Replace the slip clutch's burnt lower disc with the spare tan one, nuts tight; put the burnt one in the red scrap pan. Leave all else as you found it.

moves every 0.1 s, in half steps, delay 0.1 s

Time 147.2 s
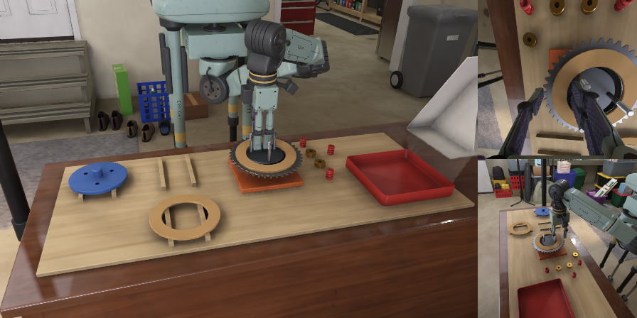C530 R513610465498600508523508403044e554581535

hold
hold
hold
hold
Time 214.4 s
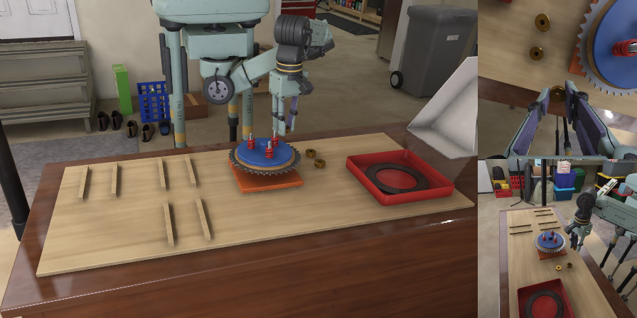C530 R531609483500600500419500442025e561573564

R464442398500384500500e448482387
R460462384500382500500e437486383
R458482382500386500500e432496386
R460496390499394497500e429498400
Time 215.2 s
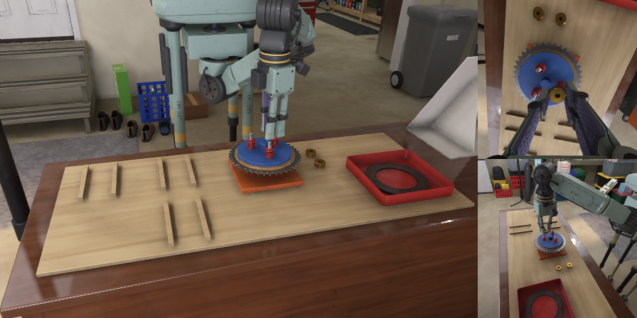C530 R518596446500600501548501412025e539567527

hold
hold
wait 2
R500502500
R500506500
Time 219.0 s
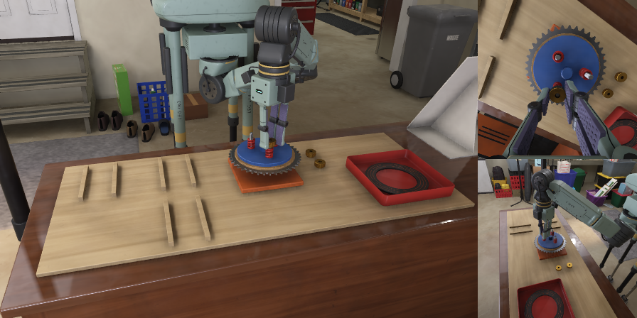C530 R518601444500600500579500561025e543581521

R499502502500614500510e501498503
R499502502500572500509
R499502502500528500500
hold
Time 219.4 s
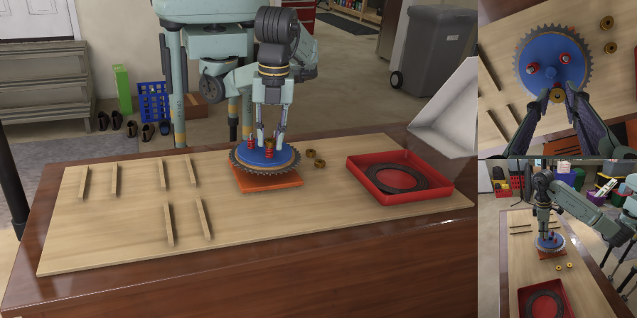C530 R518601444500600500599500489030e544580521

R500500500500492500500
R500500500500450500500
R500500500500404500500
R500500500500380500500
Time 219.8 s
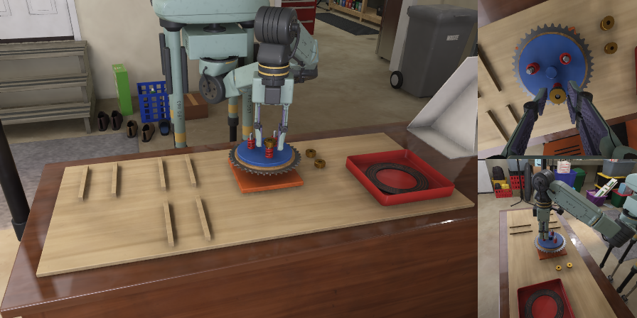C530 R518601444500600500600500500034e544580521

R501500498500376500500
R500500500500376500500
R500498500500378500500
R500500500499376502500
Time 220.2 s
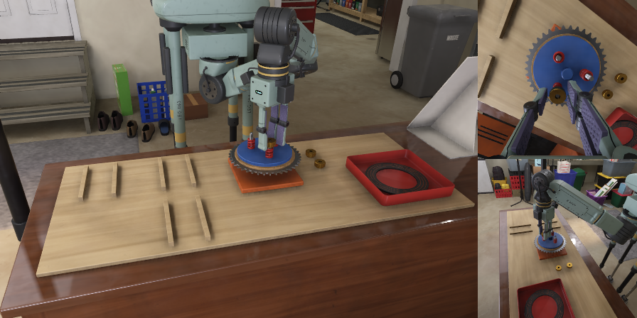C530 R518601444500600500563500578034e543577523

R502500501499376502500
R502500501500376500500
R500498500500376500500e491472514
R498500499500376500500e493480510
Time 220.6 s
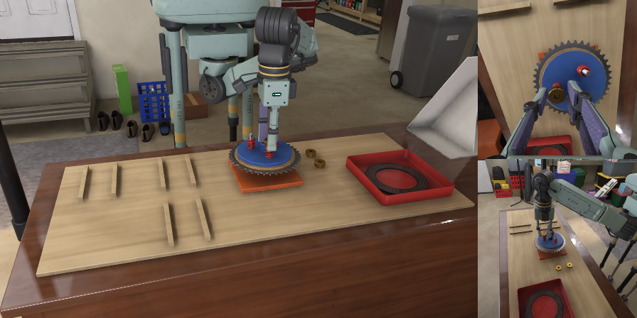C530 R518601444500600500467500594034e541571526

R500500500500380500500e499494504
R501500498500378500500
R500500500500378500500e502502501
R499500502500378500500
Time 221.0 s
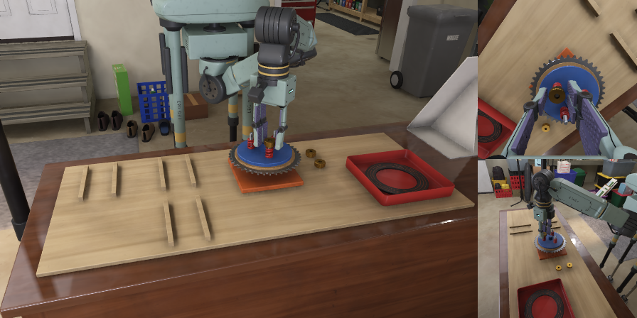C530 R518601444500600500410500544034e541569527

R500500500500376500500e503506499
R500500500500378500500
R500500500500378500500e500502500
R500500500500376500500e500502500
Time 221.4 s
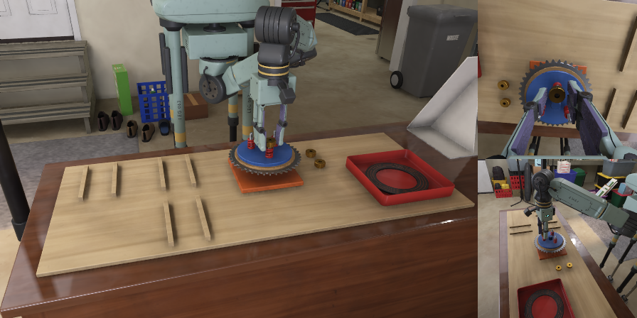C530 R518601444500600500410500457034e541570526

R500500500500376500500e500500500
R500500500500378500500e500500500
R500500500500378500500e500502500
R500500500500376500500e503506497
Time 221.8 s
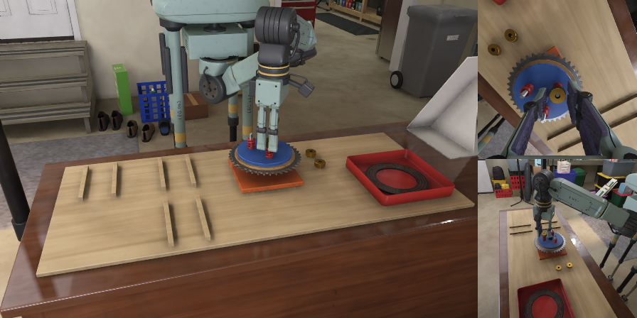C530 R518601444500600500477500403034e541570527

R500500500500386500482
R500500500500428500500
R500500500500470500500
hold
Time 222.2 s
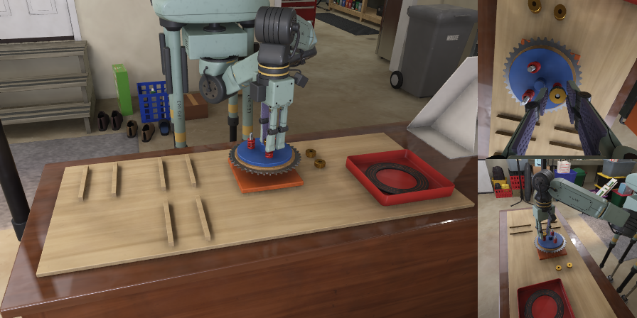C530 R518601444500600500551500414027e541569527

hold
hold
hold
hold
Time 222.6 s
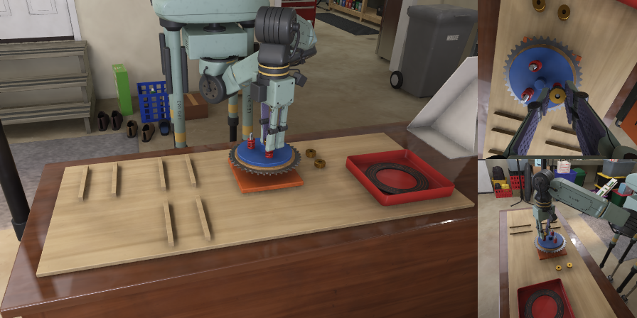C530 R518601444500600500553500415025e541569527

hold
hold
R500500500500550500500
R500500500500600500500
R500500500500620500500
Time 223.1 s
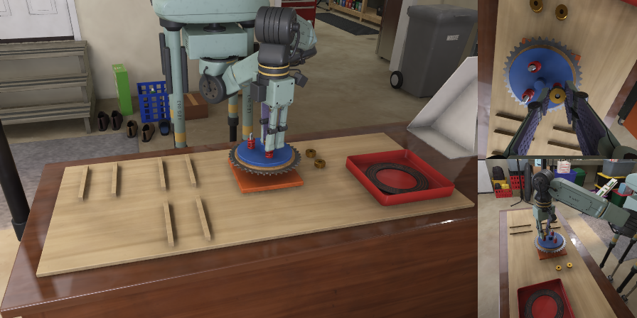C530 R518601444500600500541500409024e541570527

R500500500500618500500
R500500500500620500500
R498500499500624500500
R498500499500622500500
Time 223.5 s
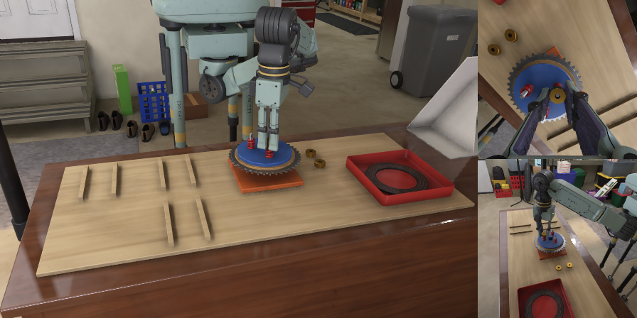C530 R518601444500600500456500410024e543574524

R498500499500622500500
R500500500500622500500
R500500500500622500500
R498500499500622500500
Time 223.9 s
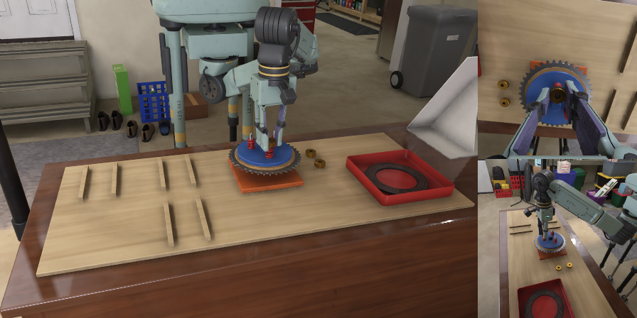C530 R518601444500600500401500487024e543579522

R498500499500622500500
R497500501500624500500
R497500501500622500500e500502500
R497500501500622500500
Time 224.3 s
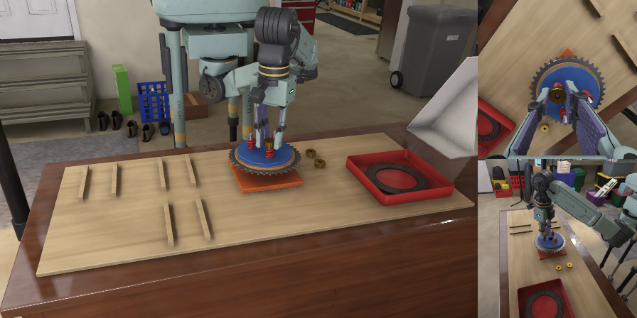C530 R518601444500600500421500561024e544581521

R499500502500622500500e501498503
R499500502500622500500
R499500502500624500500e501498503
R499500502500620500500e499496502
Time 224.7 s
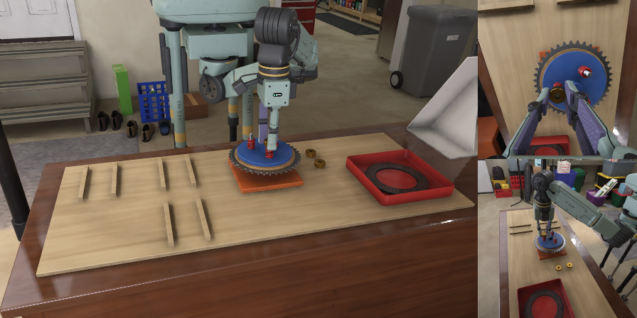C530 R518602444500600500497500600024e544581521

R499500502500622500500
R499500502500622500500e502500501
R499500502500622500500e501496503
R499500502500622500500e499496502
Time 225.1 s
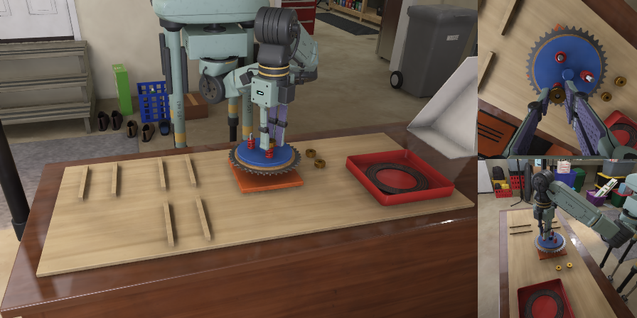C530 R518602444500600500575500566024e544581521

R500500500500612500510
R500500500500572500509
R500500500500528500500e501496503
hold
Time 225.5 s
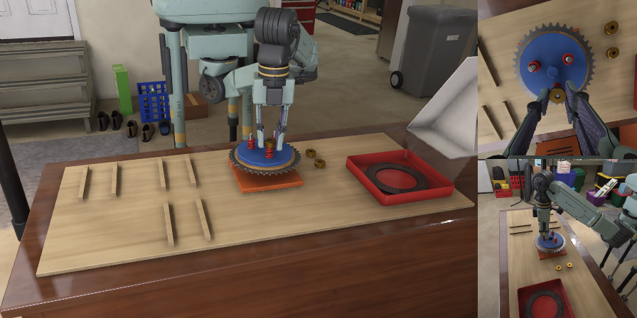C530 R518602444500600500600500496032e544581521

R500500500500492500500
R500500500500450500500
R500500500500404500500
R499500502500380500500
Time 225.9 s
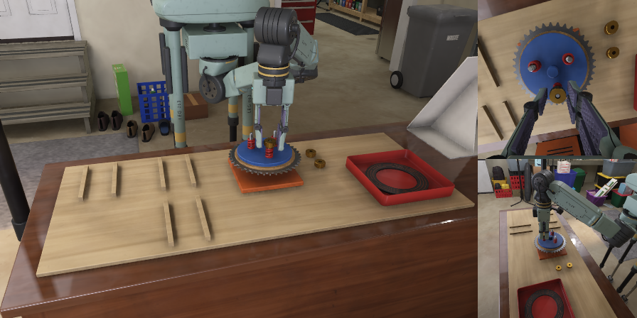C530 R518602444500600500600500509034e544580521

R500500500500376500500
R500500500500376500500
R502500501500374500500
R500500500500376500500
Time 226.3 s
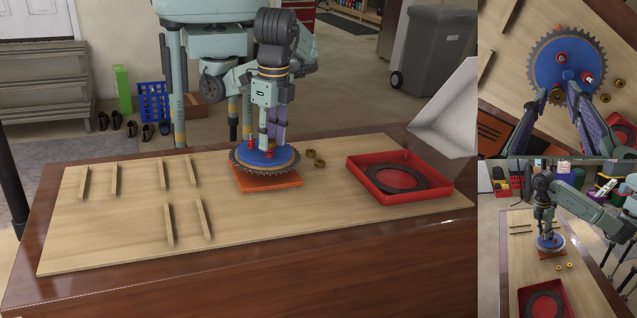C530 R518602444500600500556500583034e543577523

R500500500499378502500
R500498500498378499500
R502500501500376500500
R500498500500378500500
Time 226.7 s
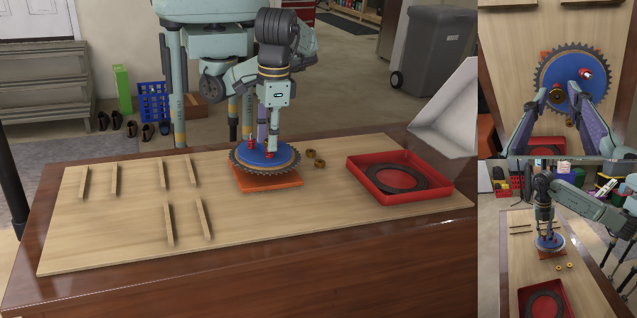C530 R518602444500600500470500595034e542572525

R500500500500376500500e496492505
R500500500500378500500
R500502500500378500500e503506499
R500500500498378499500
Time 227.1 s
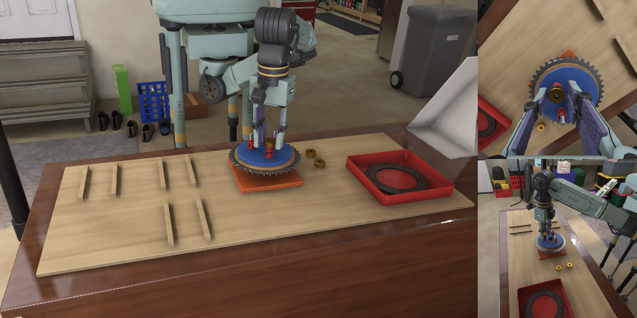C530 R518602444500600500407500536034e541570527

R498500499498376499500e503506499
R500498500500376500500
R500500500499378502500e501502498
R500500500500376500500e503502499
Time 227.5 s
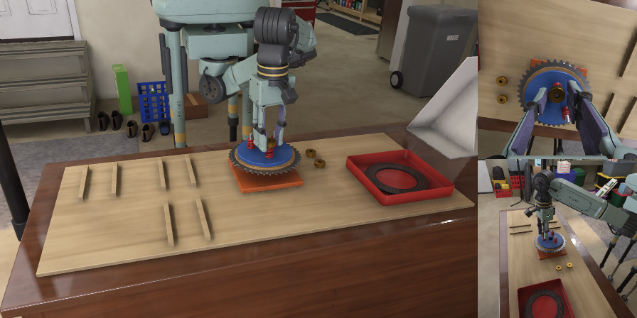C530 R518602444500600500414500450034e541570526

R500500500500378500500
R500500500500378500500e500500500
R500500500500378500500
R500500500499378502500e503506499
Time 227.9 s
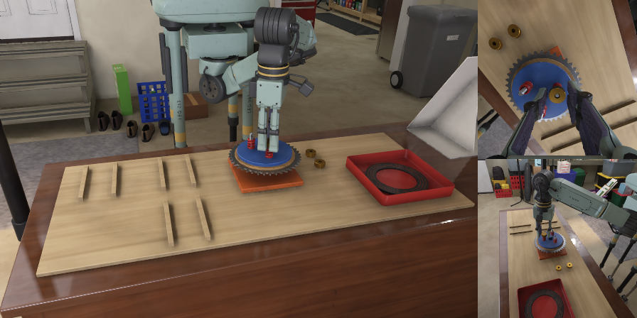C530 R518602444500600500487500401034e541570527

R500500500500386500482
R502500501500428500500
R500500500500472500500
R500500500
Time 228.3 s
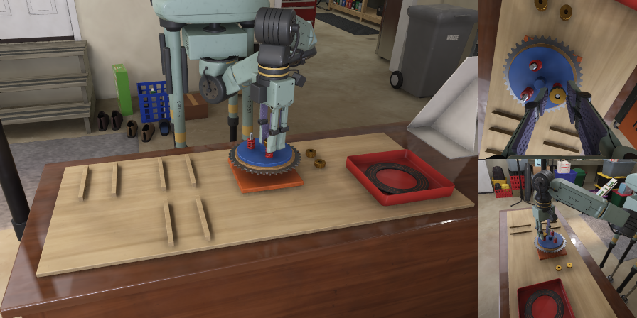C530 R518602444500600500558500418028e541569527

hold
hold
hold
hold
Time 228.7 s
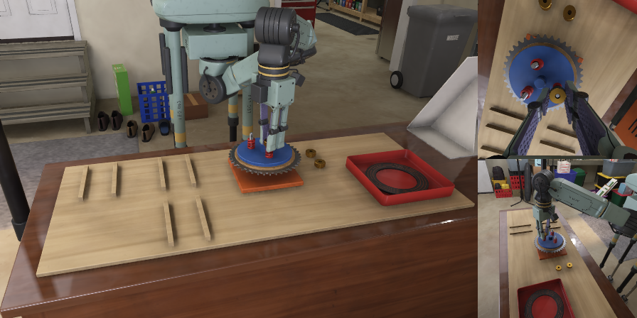C530 R518602444500600500559500420025e541569527

hold
hold
R500500500500548500500
R500500500500598500500
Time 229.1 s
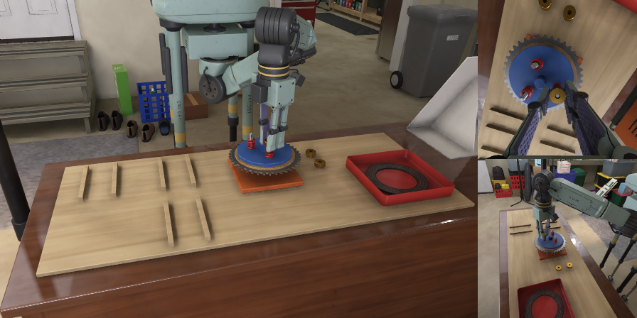C530 R518602444500600500557500417024e541569527

R500500500500620500500
R500500500500620500500
R500500500500620500500e507528485
R500500500500622500500
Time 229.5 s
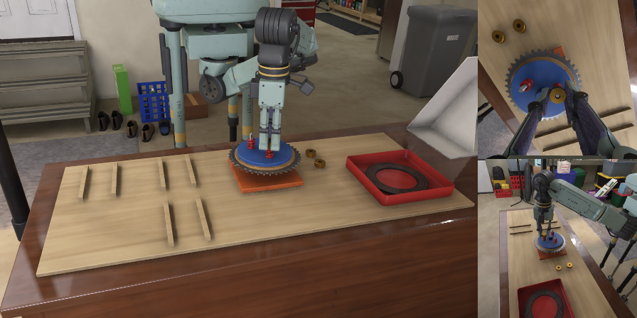C530 R518602444500600500475500403024e542573525

R498500499500622500500
R498500499500622500500
R498500499500624500500
R498500499500624500500
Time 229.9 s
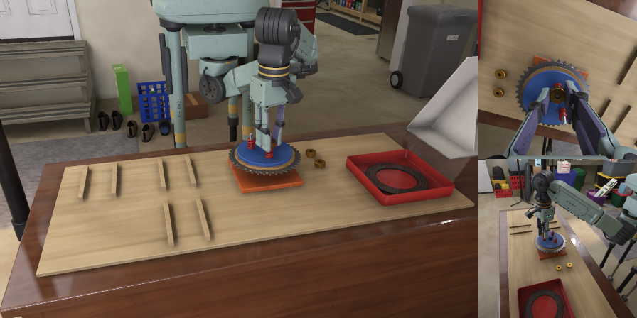C530 R518602444500600500409500459024e543578523

R498500499500620500500
R498500499500624500500
R498500499500622500500e501504498
R497500501500620500500
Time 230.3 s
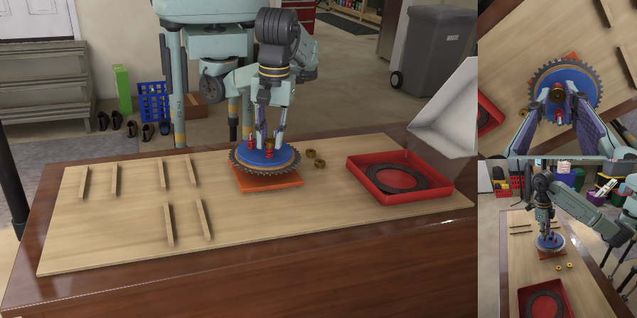C530 R518602444500600500410500544024e544581521

R497500501500622500500e501498503
R497500501500622500500
R497500501500622500500e499496502
R499500502500620500500
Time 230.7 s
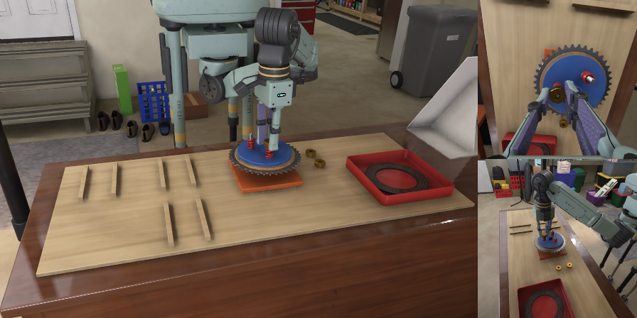C530 R518602444500600500489500599024e544581521

R499500502500620500500e501500503
R499500502500622500500e501498503
R499500502500622500500
R499500502500622500500e501500503
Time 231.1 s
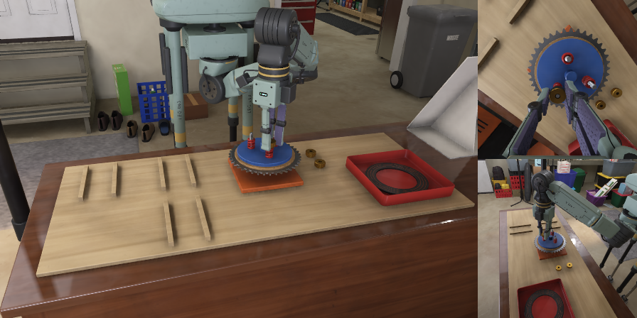C530 R518602444500600500561500580024e544581521

R499500502500622500500
R499500502500614500510e501498503
R499500502500572500509
R500500500500528500500
